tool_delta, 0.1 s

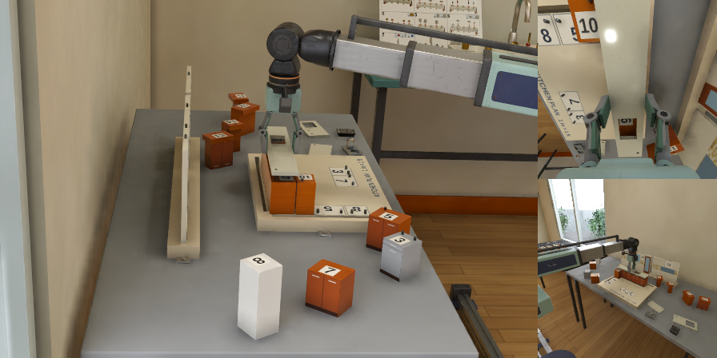R 55 619 1758, 0 100 0, -100 0 -7, 53. Camera 717, 2 37 93, 100 -5 0

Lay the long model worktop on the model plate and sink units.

R500500508500501500490
